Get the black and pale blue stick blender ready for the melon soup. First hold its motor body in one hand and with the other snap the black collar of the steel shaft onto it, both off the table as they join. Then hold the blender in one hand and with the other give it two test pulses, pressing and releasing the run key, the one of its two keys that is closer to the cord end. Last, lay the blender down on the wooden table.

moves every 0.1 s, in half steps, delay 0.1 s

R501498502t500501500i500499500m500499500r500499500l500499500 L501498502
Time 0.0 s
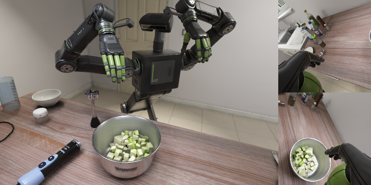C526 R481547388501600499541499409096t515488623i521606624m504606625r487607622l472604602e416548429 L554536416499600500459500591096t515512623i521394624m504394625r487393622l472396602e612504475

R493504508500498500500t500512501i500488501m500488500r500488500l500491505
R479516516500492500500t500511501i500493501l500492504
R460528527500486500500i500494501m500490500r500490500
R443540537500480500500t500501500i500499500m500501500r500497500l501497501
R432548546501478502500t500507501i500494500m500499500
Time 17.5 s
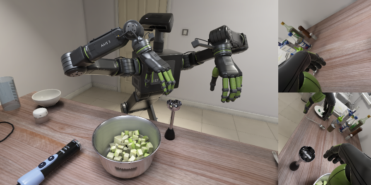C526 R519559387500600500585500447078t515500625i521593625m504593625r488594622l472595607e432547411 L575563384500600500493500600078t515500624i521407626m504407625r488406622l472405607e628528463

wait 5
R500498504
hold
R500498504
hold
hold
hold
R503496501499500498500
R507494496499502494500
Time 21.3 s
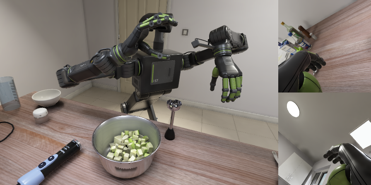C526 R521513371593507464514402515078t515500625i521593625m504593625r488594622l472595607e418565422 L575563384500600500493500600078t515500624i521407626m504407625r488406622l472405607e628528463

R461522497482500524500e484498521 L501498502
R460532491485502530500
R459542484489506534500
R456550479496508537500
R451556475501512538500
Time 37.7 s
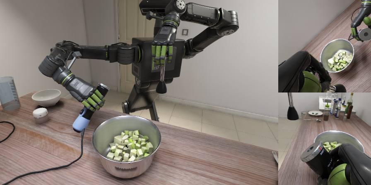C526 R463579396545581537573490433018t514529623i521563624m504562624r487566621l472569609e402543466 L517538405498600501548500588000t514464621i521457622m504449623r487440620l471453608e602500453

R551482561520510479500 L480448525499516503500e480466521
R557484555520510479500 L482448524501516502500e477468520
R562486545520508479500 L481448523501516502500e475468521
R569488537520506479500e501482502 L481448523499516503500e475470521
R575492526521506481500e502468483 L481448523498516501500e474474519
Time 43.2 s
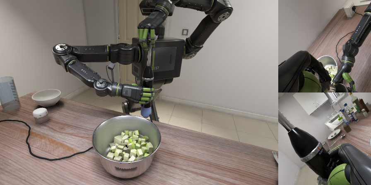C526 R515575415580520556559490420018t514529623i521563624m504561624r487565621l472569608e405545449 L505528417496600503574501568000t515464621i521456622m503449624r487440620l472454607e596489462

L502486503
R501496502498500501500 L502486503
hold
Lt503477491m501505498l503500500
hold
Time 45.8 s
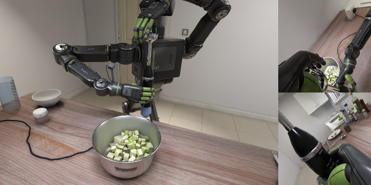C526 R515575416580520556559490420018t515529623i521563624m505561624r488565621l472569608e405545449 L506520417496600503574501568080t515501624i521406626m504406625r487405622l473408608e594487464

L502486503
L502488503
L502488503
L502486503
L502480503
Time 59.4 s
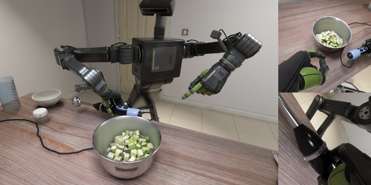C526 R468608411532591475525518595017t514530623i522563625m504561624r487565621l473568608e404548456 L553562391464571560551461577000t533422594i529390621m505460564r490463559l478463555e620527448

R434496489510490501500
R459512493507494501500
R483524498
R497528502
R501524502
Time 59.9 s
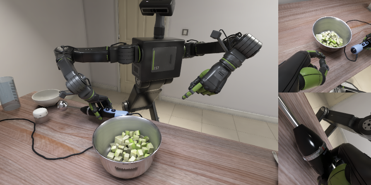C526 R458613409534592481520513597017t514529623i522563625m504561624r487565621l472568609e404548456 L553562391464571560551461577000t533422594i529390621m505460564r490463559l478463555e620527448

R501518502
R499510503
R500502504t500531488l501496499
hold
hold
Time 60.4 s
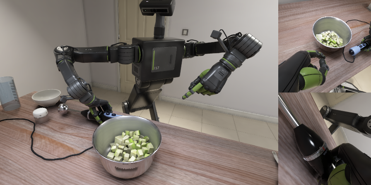C526 R458617409533592481520513597017t514529623i522563625m504561624r487565621l473567608e404548454 L553562391464571560551461577000t533422594i529390621m505460564r490463559l478463555e620527448

hold
R501498502501500502500
R501500502502500503500
R502502503
R502500503499500503500
R501500502499500503500
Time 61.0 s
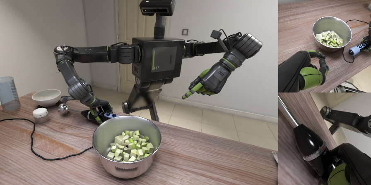C526 R458618409531593482520512597017t514529623i521562624m504560624r487565621l473567608e404547453 L553562392464571560551461577000t533422594i529390621m505460564r490463559l478463555e620527448

hold
Rt501532488i499487496l500497500
hold
R501504502t500524492i500490498m500497499r501493497
R503504501t499508498i500496499m500499499r500497499l500499500
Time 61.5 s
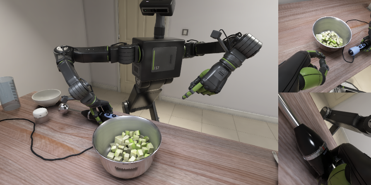C526 R458618409531594483519512597017t515529623i521561624m504561624r487565621l472567608e404547453 L553562392464571560551461577000t533422594i529390621m505460564r490463559l478463555e620527448

R502506499t499499500i501501501m500501500r500501500l500501500
Rt499497500i500504501m500503500r500503500l500504500
Rt499497500i500506501m500505500r500505500l500505500
Rt500484500i500522502m500519500r500518500l500517501
Rt500475500i501533502m500529500r501518501l499521500
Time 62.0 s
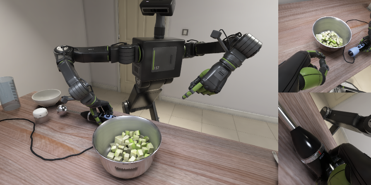C526 R458618409531594483520512597031t515520624i521563623m504568624r487573621l472575609e404547452 L553562392464571560551461577000t533422594i529390621m505460564r490463559l478463555e620527448

R502504503t500475499i501538501r501516500l500516500
Rt500485499i501539499m500511500r500509500l501507499
Rt500501500i502538496m500501500l501502500
Rt500507501i503533495m500498501
Ri503524495
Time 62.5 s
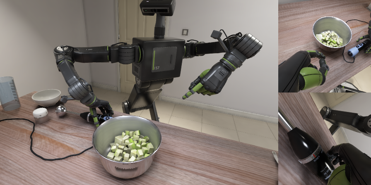C526 R458617409531594483520511597079t515501624i519600623m504590625r487590622l473590609e404547452 L553562392464571560551461577000t533422594i529390621m505460564r490463559l478463555e620527448

R501510506i503512497
Ri504501501
R500502504i504494503
R500488504i504490504
R500470504i504486504
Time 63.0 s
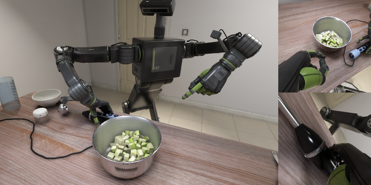C526 R458617409531594483520511597079t515504624i521607622m504590626r487590622l473590609e404547452 L553562392464571560551461577000t533422594i529390621m505460564r490463559l478463555e620527448

R502452503i502486504
R503440501i499489502e498506513
R505434497i498492501e499508505
R506432494e501506495
R507430492
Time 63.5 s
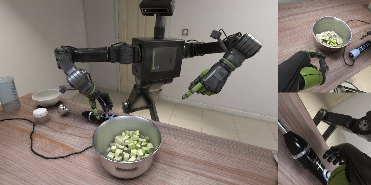C526 R458602408531593482519512597071t515504624i521590626m504590626r487590622l473590609e404548455 L553562392464571560551461577000t533422594i529390621m505460564r490463559l478463555e620527448

R507430489
R508438491
R506452494
R503474498
hold
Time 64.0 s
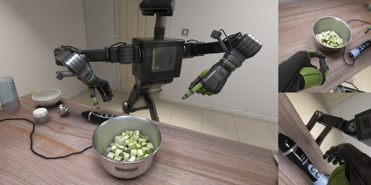C526 R459588406531593482519512597071t515504624i521589626m504590626r487590622l473590609e404548451 L553562391464571560551461577000t533422594i529390621m505460564r490463559l478463555e620527448

R501498502
hold
hold
hold
hold
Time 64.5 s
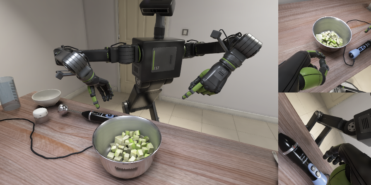C526 R459588406531593482519512597071t515504624i521589626m504590626r487590622l473590609e405548451 L553562391464571560551461577000t533422594i529390621m505460564r490463559l478463555e620527448

hold
hold
hold
hold
hold
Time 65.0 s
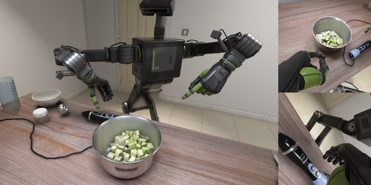C526 R459588406531593482519512597071t515504624i521589626m504590626r487590622l473590609e405548451 L553562391464571560551461577000t533422594i529390621m505460564r490463559l478463555e620527448

done
